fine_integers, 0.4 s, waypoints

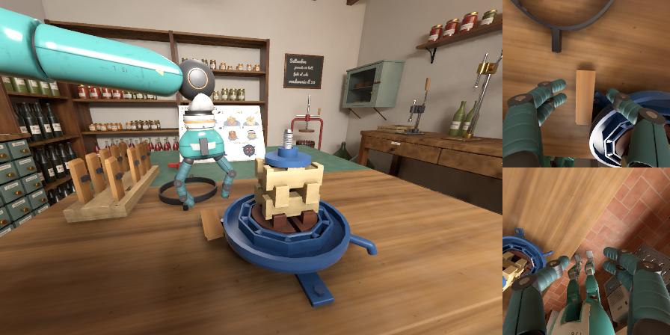R 531 -217 263, 0 1 -100, -26 -97 -1, 50, tips 0 -34 146, 12 33 147, -12 33 147. L 499 282 60, 2 -2 -100, 69 -72 3, 60, tips 0 39 145, 12 -38 147, -12 -38 147. Base. Head 24 17. Camera 193 38 242, 87 39 -30, 41 -91 0
53124,-21718,26313,-31052,4134,-6,4968,0,-3369,14568,1151,3298,14663,-1152,3319,14683,49944,28204,5958,28917,11599,92,5959,0,3909,14544,1151,-3765,14671,-1151,-3755,14660,0,0,0,4191,3004

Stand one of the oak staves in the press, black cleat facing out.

53122,-21707,26303,-31055,4132,-3,5028,0,-3392,14569,1151,3308,14656,-1151,3328,14677,49757,28134,1996,28684,11513,-204,5971,0,3921,14540,1152,-3781,14666,-1152,-3780,14659,-10,13,0,4173,3000
